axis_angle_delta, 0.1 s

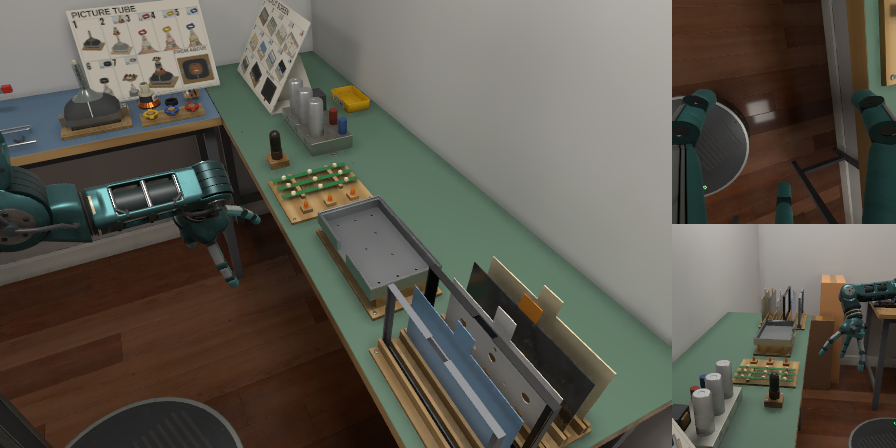R 383 25 11, 35 10 -93, 48 -87 9, 148, tips 0 -84 153, 73 42 153, -73 42 153. Base. Camera 58 -620 643, 54 54 -64, 70 -71 -1

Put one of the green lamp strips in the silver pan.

position: 0.1 0.1 0.7; rotation: 0.03 -0.91 0.41 1.2; gripper: 14.5; thumb: 0.0 0.6 0.0; index: -0.5 -0.3 0.0; middle: 0.5 -0.3 0.0
